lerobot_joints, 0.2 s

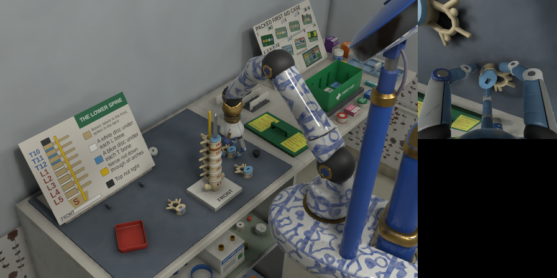R joints 15 41 -7 101 7 39 -14, 506 -164 829, -1 0 -100, 98 -20 -1, 49, tips 0 -31 146, 29 16 146, -30 17 146. Torso joints 520. Base. Camera -268 1214 2102, 43 -67 -61, -85 -53 -1
{"j1.pos": 14.5, "j2.pos": 41.1, "j3.pos": -7.3, "j4.pos": 100.9, "j5.pos": 7.4, "j6.pos": 39.0, "j7.pos": -14.5, "grip.pos": 35, "thumb_x.pos": 0.0, "thumb_y.pos": -30.7, "thumb_z.pos": 146.2, "index_x.pos": 28.8, "index_y.pos": 16.3, "index_z.pos": 146.2, "middle_x.pos": -29.9, "middle_y.pos": 17.0, "middle_z.pos": 146.3, "t1.pos": 520.5, "forward.pos": 0.0, "left.pos": 0.0, "turn_left.pos": 0.0}

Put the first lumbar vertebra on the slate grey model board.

{"j1.pos": 14.5, "j2.pos": 40.9, "j3.pos": -7.3, "j4.pos": 100.9, "j5.pos": 7.4, "j6.pos": 39.2, "j7.pos": -14.5, "grip.pos": 38, "thumb_x.pos": 0.0, "thumb_y.pos": -34.1, "thumb_z.pos": 146.1, "index_x.pos": 29.9, "index_y.pos": 16.9, "index_z.pos": 146.1, "middle_x.pos": -30.9, "middle_y.pos": 17.5, "middle_z.pos": 146.2, "t1.pos": 520.5, "forward.pos": 0.1, "left.pos": 0.0, "turn_left.pos": 0.0}
